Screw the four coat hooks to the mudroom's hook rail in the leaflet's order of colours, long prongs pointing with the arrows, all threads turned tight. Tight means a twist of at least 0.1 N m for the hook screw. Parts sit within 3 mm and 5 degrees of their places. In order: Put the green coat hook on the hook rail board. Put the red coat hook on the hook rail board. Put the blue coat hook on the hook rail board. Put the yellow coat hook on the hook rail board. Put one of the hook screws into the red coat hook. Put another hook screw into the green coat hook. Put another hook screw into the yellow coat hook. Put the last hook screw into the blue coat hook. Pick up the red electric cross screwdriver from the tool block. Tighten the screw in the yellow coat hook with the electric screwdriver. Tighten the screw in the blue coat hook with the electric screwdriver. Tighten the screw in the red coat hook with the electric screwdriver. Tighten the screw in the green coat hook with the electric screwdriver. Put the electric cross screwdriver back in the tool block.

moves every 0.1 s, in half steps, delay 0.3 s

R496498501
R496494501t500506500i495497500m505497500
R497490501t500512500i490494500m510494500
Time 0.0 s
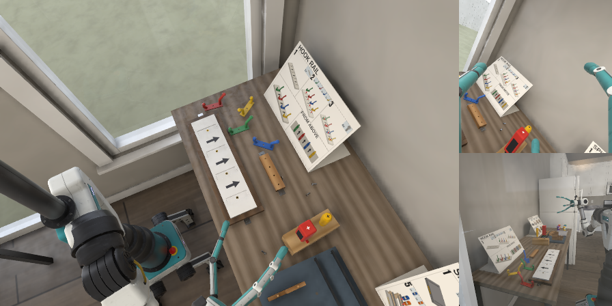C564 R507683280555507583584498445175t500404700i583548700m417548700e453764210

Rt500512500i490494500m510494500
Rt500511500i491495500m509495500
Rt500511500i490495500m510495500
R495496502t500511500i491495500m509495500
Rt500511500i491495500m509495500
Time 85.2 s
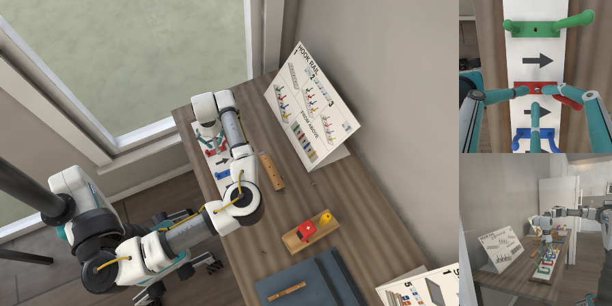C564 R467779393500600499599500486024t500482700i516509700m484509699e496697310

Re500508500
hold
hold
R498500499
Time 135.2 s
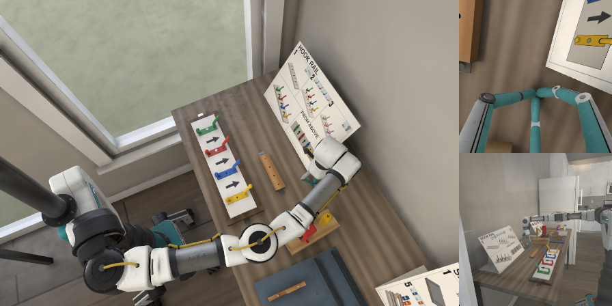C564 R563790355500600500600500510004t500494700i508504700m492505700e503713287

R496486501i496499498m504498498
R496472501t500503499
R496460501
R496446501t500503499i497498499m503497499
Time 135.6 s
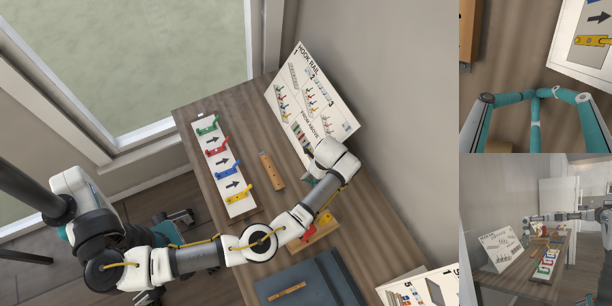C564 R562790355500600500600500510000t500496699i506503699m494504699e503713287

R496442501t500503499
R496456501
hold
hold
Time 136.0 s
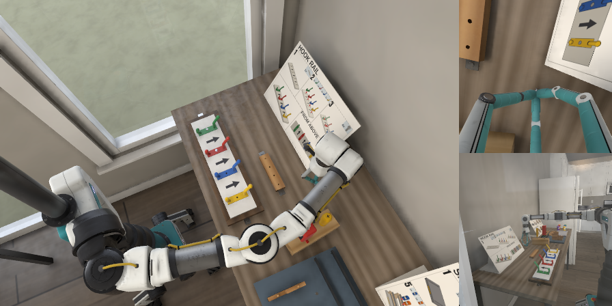C564 R562783355500600500600500510000t500496699i506504698m494504699e504710286

hold
Rm503497499
Rt500499499i499499499m501499499
Rt500493500i504502500m496502500
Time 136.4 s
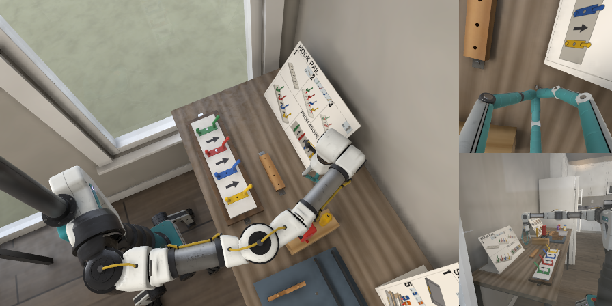C564 R562780355500600500600500510000t500496699i506504698m494504699e504708286

Rt500489501i507504501m492504501
Rt500490501i507504501
hold
hold
hold
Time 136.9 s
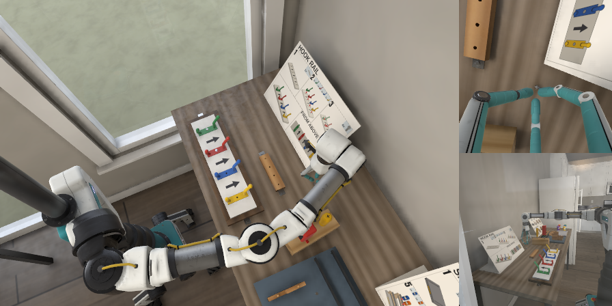C564 R562779355500600500600500510014t500487699i511507699m489507699e504708286

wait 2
R500504500t500502499i498499499m503498499
R504514501t500505498i495497498m506497498
R506526500t500501500i499499500m502499500
R506534500t500502500i497498500m503498499
R504538499t500498501i502501501m497502501
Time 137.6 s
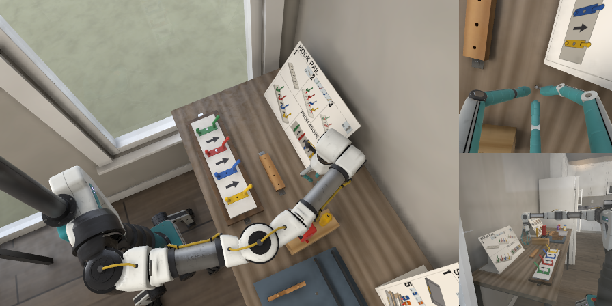C564 R563781355500600500600500510014t500486699i512507698m489506699e504708287

R500538500i502501501
R498530499
R496522501
Rm499500500
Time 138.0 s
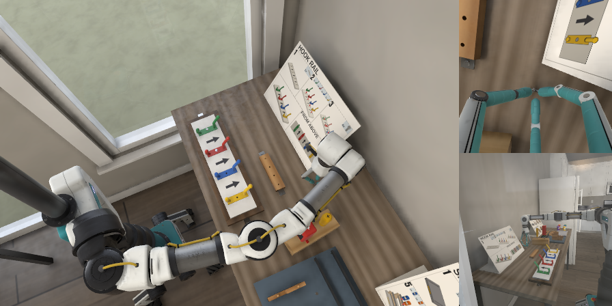C564 R564786355500600500600500510013t500486699i511506699m490506699e503710289

R496502501
hold
R496498499
hold
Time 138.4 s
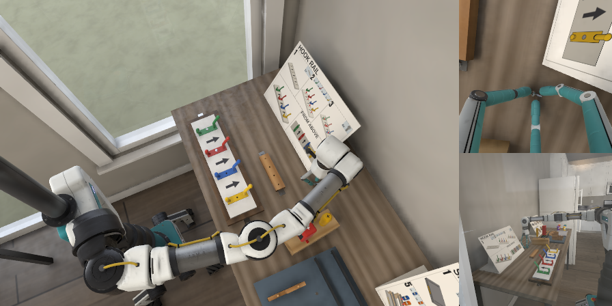C564 R564791355500600500600500510017t500485699i513507699m487507699e503713289

Rt500502500i498499500m502499500
Rt500504500i496498500m504498500
Rt500504500i496498500
Rt500504500i496498500m504498500
Rt500504500i496498500m504498500
Rt500504500i496498500m504498500
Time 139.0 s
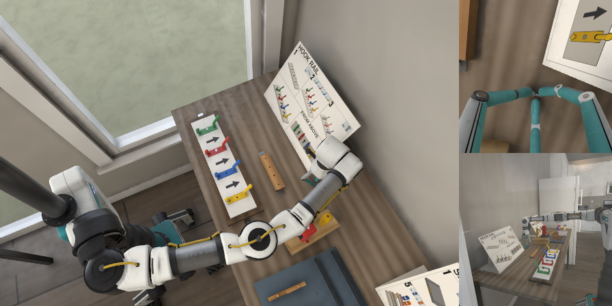C564 R564791355500600500600500510011t500488699i510506699m490506699e503713289

Rt500499500i496497500m500499500
Rt500503499i496497498m504497498
R497496501t500505498i496497497m505497497
R497492501t500506498i497498498m505497498
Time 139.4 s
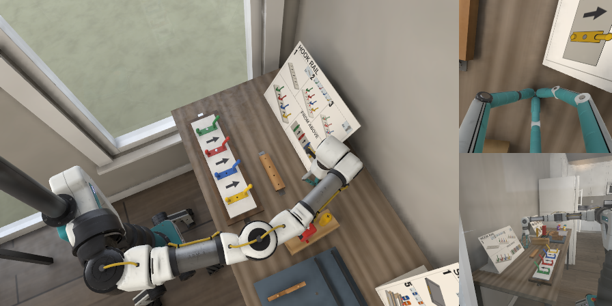C564 R564791355500600500600500510004t500492700i507504700m493505700e503713289

R497484501
R496472499
R496460499i497498499
R496448501
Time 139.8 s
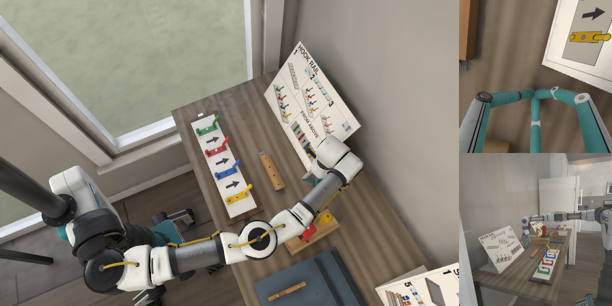C564 R564790355500600500600500510000t500494698i504502698m495503698e503713289

R496442501t500499501i500500501m500500501
R496456501t500502501i497499501m503499501
Rt500503501
Rt500501499i497499499m502499499
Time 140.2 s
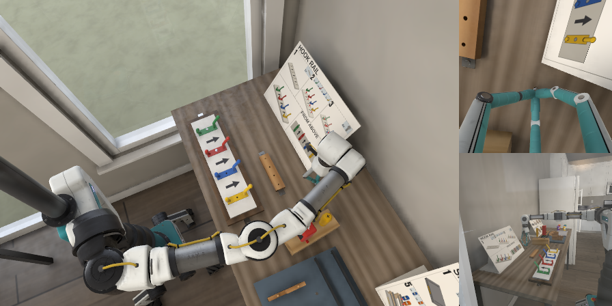C564 R564783355500600500600500510000t500494699i505503699m495503699e503710288

Rt500506498i492495497m508495497
hold
hold
hold
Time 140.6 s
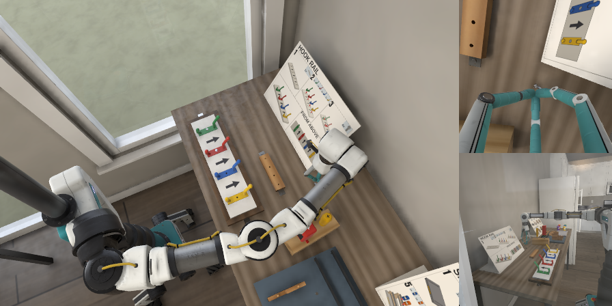C564 R564780355500600500600500510000t500493700i505503700m495503700e503707288

R500492500500510500500i493496497m507496497
R502486501500520500500t500501499i497499498m502499498
R502486501500518500500t500493500i505503499m495503499
Rt500489499i510506499m490506499
Rt500490500m491505500
hold
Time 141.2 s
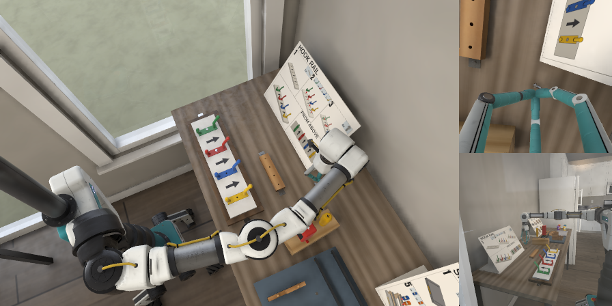C564 R565779355500600500600500505000t500494700i505503700m495503700e503707289

hold
R496510501500504500500
R496524501501510498500
R496542501501514498500
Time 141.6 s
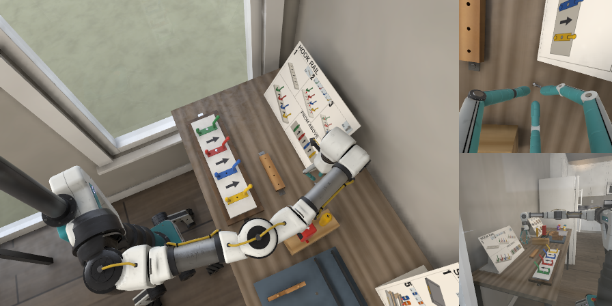C564 R565778355500600500600500500021t500483699i515508699m486508699e503707290

R496548501500516500500
R496548501500512500500
R496540501
R496530499
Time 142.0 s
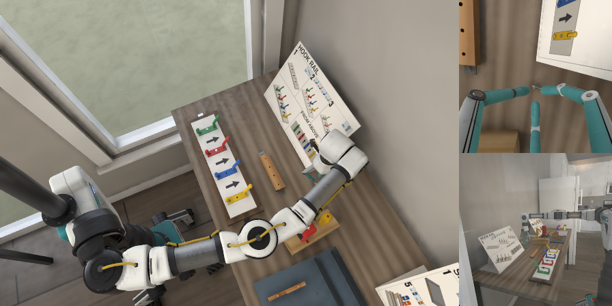C564 R565782355500600500600500496022t500483699i515509699m485508699e503709289

R496520499
R496510499
hold
hold
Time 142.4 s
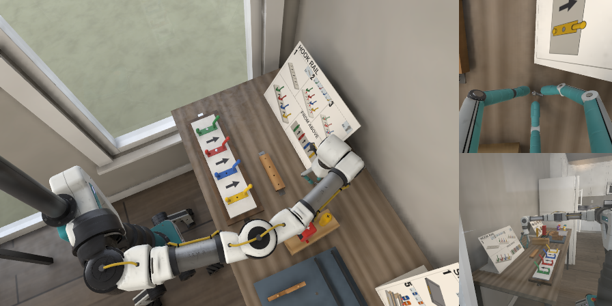C564 R565790355500600500600500490022t500483699i515509699m485508699e503713290

hold
Rt500505500i496498500m504498500
hold
Rt500505500i496498500m504498500
Rt500505500i496498500m504498500
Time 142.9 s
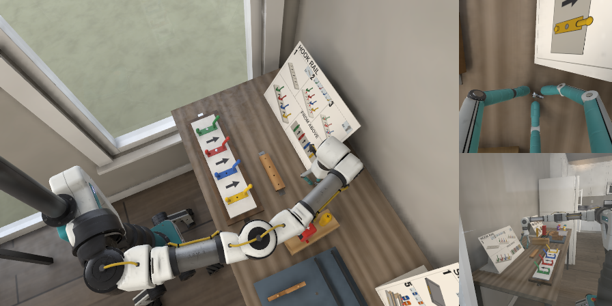C564 R565792355500600500600500491022t500483699i515509699m485508699e503713290

Rt500505500i496498500m504498500
Rt500505500i496498500m504498500
Rt500501500i496497500m504497500
Rt500503499i497498499m503498499
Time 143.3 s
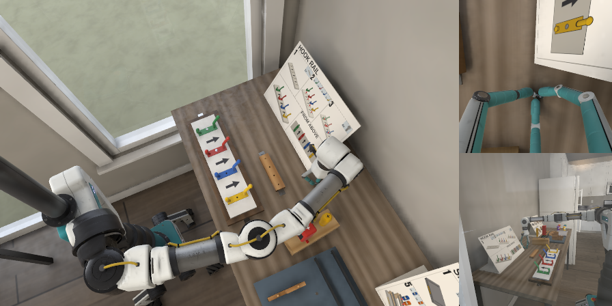C564 R565792355500600500600500491010t500489700i510506699m490506699e503713290

Rt500504498i495497497m505497497
Rt500505498
R496494501i496497498m504497498
R496488501
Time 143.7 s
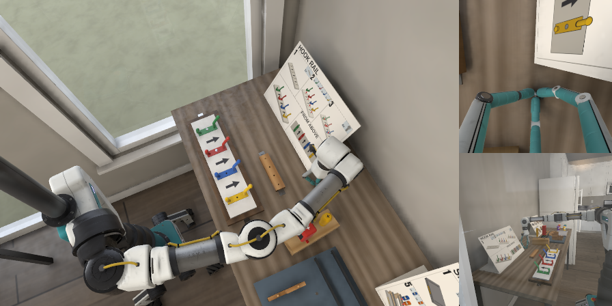C564 R565792355500600500600500491005t500492700i508505700m493504700e503713290

R497478501
R497466501
R496452501
R496442501
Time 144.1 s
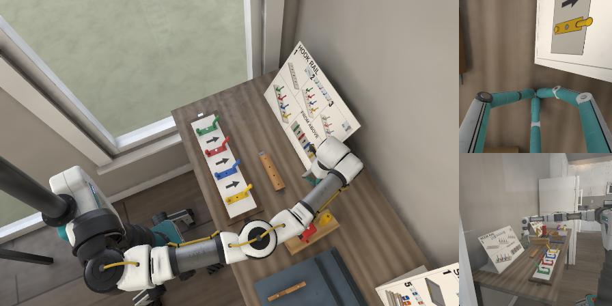C564 R565791355500600500600500491004t500492699i507505699m493505699e503713290

R496448499
R496466499
hold
hold
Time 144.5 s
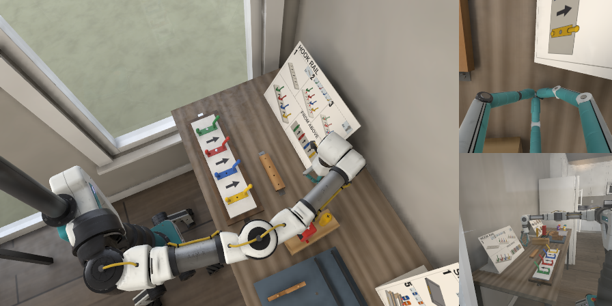C564 R565784355500600500600500491004t500492699i507505699m493505699e503710289

hold
B496501500
B483503500
B469505500
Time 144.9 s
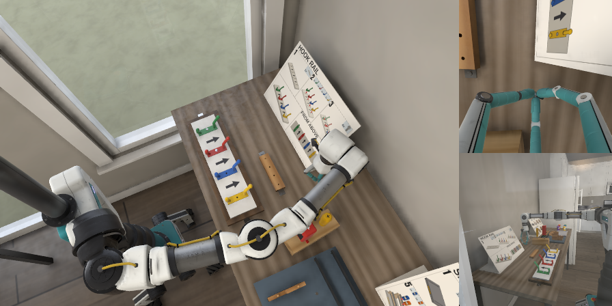C564 R565780355500600500600500491004t500492699i507505699m493505699e503708289

B460506500
B460506500
B468505500
B484502500
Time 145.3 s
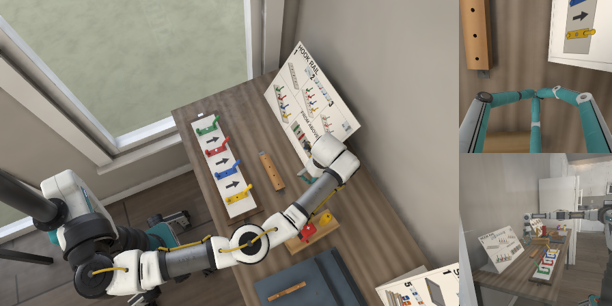C564 R556780352500600500600500491004t500492699i507505699m493505699e497708286

hold
hold
hold
hold
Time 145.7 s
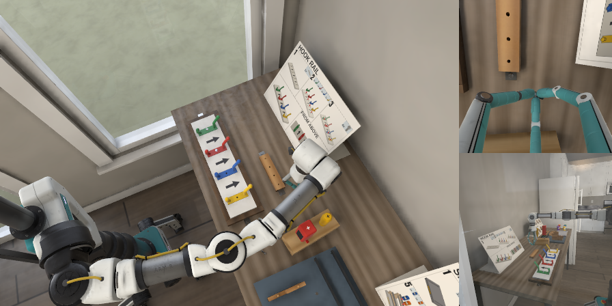C564 R545780348501600500600499491004t500492699i507505699m493505699e484708282

hold
hold
hold
hold
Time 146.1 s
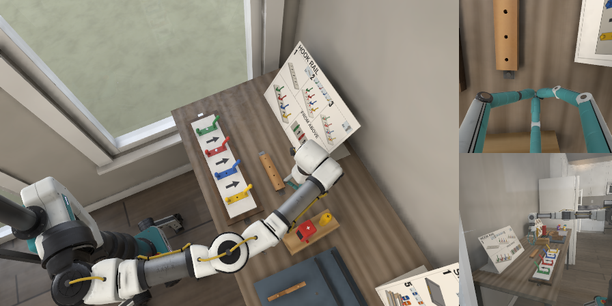C564 R546780347500600500600500491004t500492699i507505699m493505699e485708281

R492470499501506498500
R484444498501514496500i497496499
R462430495506542489500
R438436495510568484500
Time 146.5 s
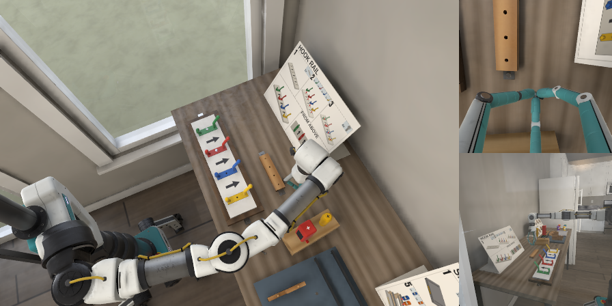C564 R546780348500600500600500490004t500492699i507505699m493505699e485708281

R422454491515588482500
R418466492521596482500
R416476491525598483500
R415480493528598487500
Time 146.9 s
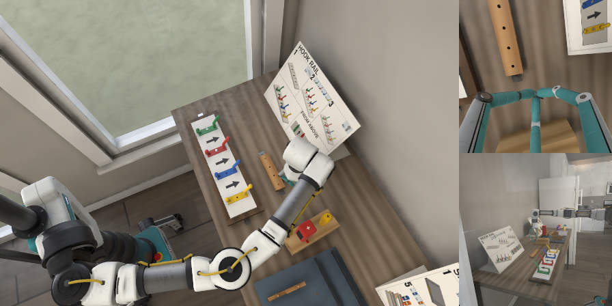C564 R540770347508600503593494463004t500492699i508504699m493505699e486704271

R415480493530596487500
R415480493534594489500
R416480491538594490500
R418480492541594491500
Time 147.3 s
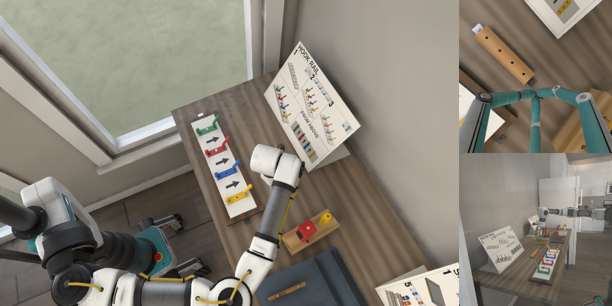C564 R527765346523597509555495416004t500492699i508504699m493505699e486704255

R418482492543592492500
R417482494547590493500
R418482492551588495500i496497498m503496499
R418482492554586496500
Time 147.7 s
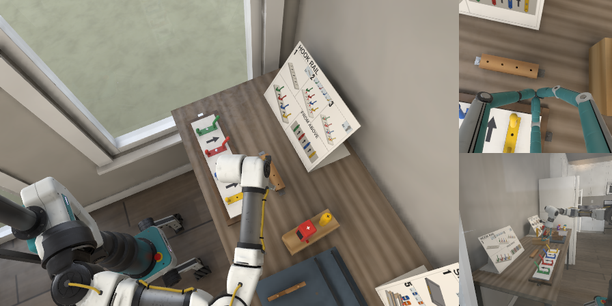C564 R513762345536592515501516401004t500492699i508504699m493505699e485705246

R418486492556584497500
R419496494558580499500
R429522496551570499500
R444552497542554500500
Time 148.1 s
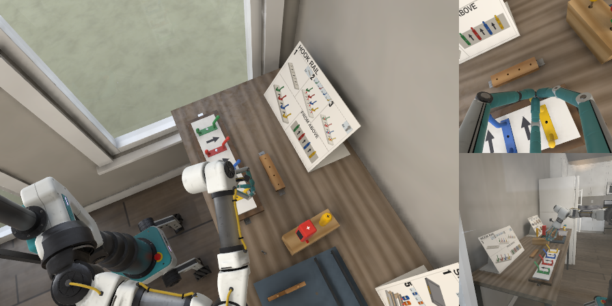C564 R500759343549585520454545424004t500492699i507505699m492504699e485707243

R463570497528536499500e496550501
R479574499516520502500e492544493
R490568499506508500500e493536489
R494566500e492534487
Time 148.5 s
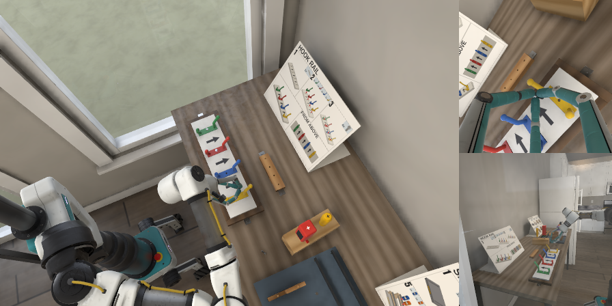C564 R489764343558578524431563464004t500492699i507505699m492504699e485714246

R496554499e494526487
R496542499
R497522501
R497510501
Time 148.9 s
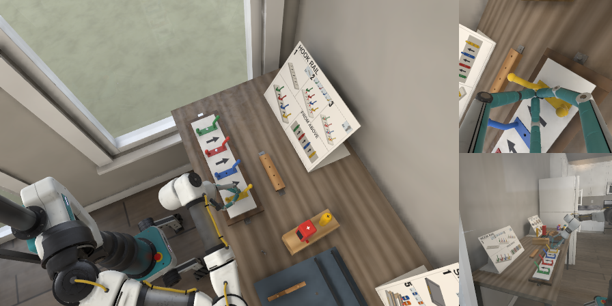C564 R488776342560577524429564471004t500492699i507505699m492504699e484721245

hold
hold
hold
R498504499
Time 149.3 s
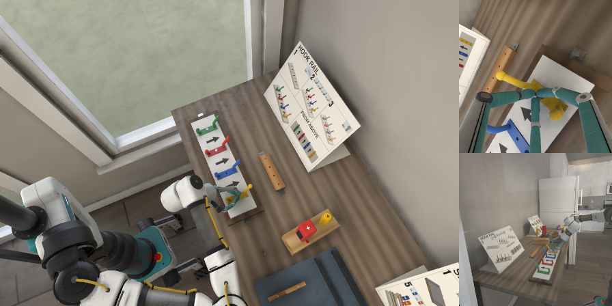C564 R488780342560577524429564471004t500492699i507505699m492504699e483724245

R500510500
R500512500
R499510502
R497506501
R496506501501500496500
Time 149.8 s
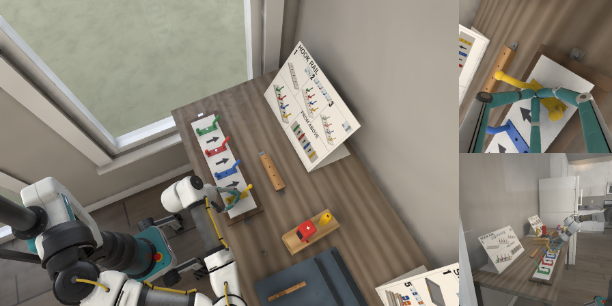C564 R488781342560577524429564471004t500492699i507505699m492504699e483724245

R494506500507500487500
R488506498511500474500
R485508495515500465500
R482508498516500461500e500508519
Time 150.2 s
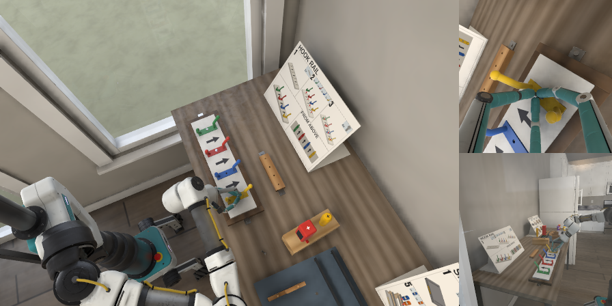C564 R488783342560576524429565471004t500492699i507505699m492504699e483725244

R477510505514500467500i498497499m504498498e522446557
R484508503511500474500e534382595
R489508500507500479500i497500500m502500499e529354625
R499504491504502482500m500499500e515368618
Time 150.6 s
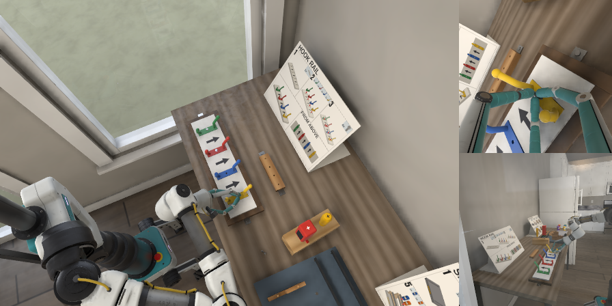C564 R487784342573562530442578477004t500490700i507503699m493503699e482729246

R503498492i495499499m500497500e502416577
Re499460532
hold
Ri497497498m503497498
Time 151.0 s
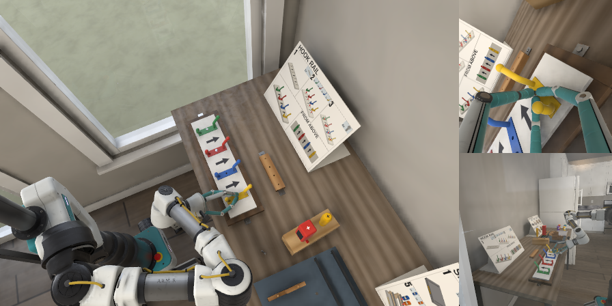C564 R485785343581548534455588482004t500492700i508503699m494504699e487708265

hold
hold
hold
R499496502
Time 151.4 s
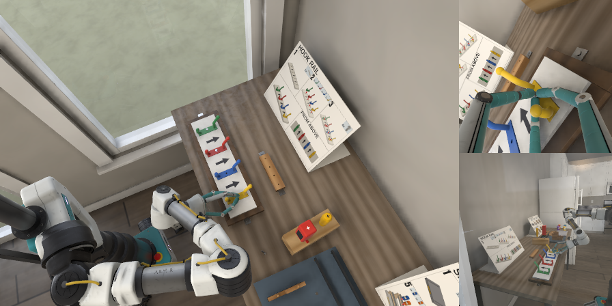C564 R486785342582547533456588483004t500492699i507504699m493503699e486704270

hold
hold
R499498502
Rm503498499
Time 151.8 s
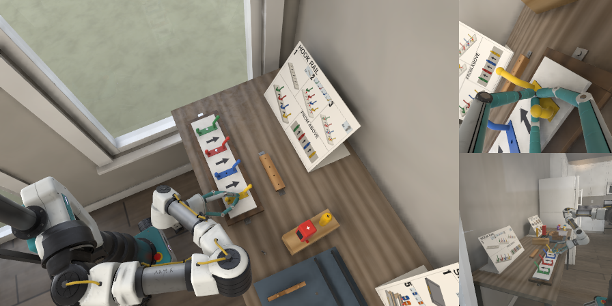C564 R486785342582547533456588483004t500492699i507504699m493503699e487703270

hold
Ri498497499m502499499
Rt500502500i499499500m501499500
R497496501t500499500i501500500m499500500
